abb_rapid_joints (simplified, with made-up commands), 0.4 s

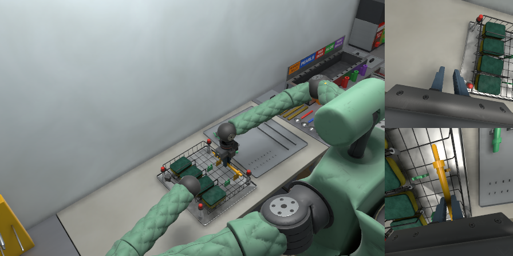R joints 75 36 -96 112 72 -81 78, 653 -53 905, 0 0 -100, 1 -100 0, 13. L joints 74 73 -96 140 40 -72 77, 573 305 995, 50 1 -87, 1 -100 -1, 22. Torso joints 786. Base. Camera -216 740 2171, 62 -43 -66, -61 -79 -6
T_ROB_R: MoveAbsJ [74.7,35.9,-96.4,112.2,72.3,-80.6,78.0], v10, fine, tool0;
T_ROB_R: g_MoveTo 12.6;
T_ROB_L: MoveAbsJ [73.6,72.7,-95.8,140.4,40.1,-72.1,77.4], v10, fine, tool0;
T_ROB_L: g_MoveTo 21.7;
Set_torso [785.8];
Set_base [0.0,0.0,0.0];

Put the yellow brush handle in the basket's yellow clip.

T_ROB_R: MoveAbsJ [74.7,36.0,-96.4,112.2,72.3,-80.5,77.9], v10, fine, tool0;
T_ROB_R: g_MoveTo 0.0;
T_ROB_L: MoveAbsJ [73.6,72.6,-95.8,140.4,40.1,-72.2,77.5], v10, fine, tool0;
Set_base [0.1,0.0,0.0];
